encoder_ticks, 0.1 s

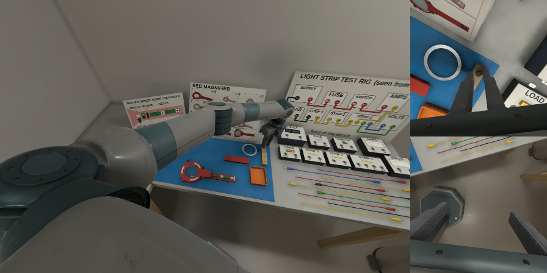R joints -15 124 15 121 -62 72 -145, 449 -427 430, 0 0 -100, 0 -100 0, 128. L joints 66 2 -76 39 -115 79 -83, 751 53 44, 0 0 -100, 87 -49 0, 20. Torso joints 898. Base. Head 33 50. Camera 121 39 756, 54 35 -77, 55 -84 0
1882,3457,2220,3425,1341,2867,403,128,2799,2075,1178,2495,741,2947,1103,20,898,0,0,2048,2426,2616

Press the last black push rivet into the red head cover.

1882,3457,2220,3425,1341,2867,403,128,2796,2070,1177,2483,740,2940,1097,20,898,0,0,2048,2425,2616
